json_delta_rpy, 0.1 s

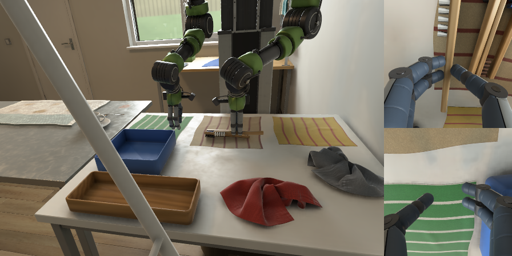R 221 -270 58, -1 1 -100, 100 -2 -1, 40, tips 0 -29 145, 12 28 147, -12 28 147. L 287 -28 62, 1 1 -100, -100 0 -1, 6, tips 0 12 145, 12 -12 146, -12 -12 146. Base. Camera 1095 -6 451, -88 -21 -42, -19 98 -7

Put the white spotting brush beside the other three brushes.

{"left": {"position": {"x": -9.8, "y": -5.3, "z": -0.9}, "grip": 0.00}}
